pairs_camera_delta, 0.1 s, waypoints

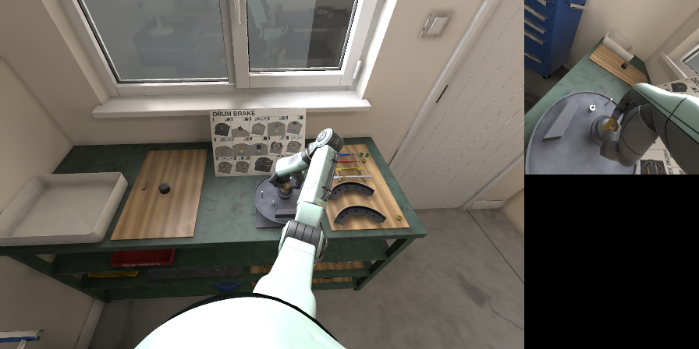R 92 52 898, 0 67 74, -99 -11 9, 10, tips 23 35 128, 24 75 130, 8 52 87, -13 49 78. Base. Head -14 48. Camera 804, 0 -67 -74

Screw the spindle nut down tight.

position x=+0 y=+1 z=-1 rotation rx=+0.0 ry=+0.1 rz=-0.3 grip=-10 thumb thumb_x=+2 thumb_y=+17 thumb_z=-7 index index_x=+4 index_y=-18 index_z=-9 middle middle_x=+0 middle_y=-1 middle_z=-5 ring ring_x=+0 ring_y=+0 ring_z=-4 | base forward=+0 left=+0 turn_left=+0.0
